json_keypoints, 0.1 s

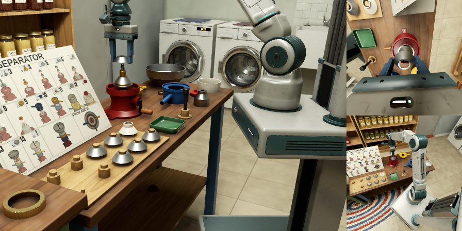R 555 -200 208, -1 1 -100, 89 -47 -1, 57. Base. Camera 452 1053 451, -7 -94 -34, -100 6 3
{"arm": {"points": [556.3, -200.9, 327.8, 521.1, -182.2, 208.2, 589.6, -218.2, 207.4]}, "base": [0.0, 0.0, 0.000]}

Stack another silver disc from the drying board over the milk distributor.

{"arm": {"points": [556.0, -211.7, 324.0, 522.6, -194.3, 204.3, 587.6, -228.5, 203.8]}}
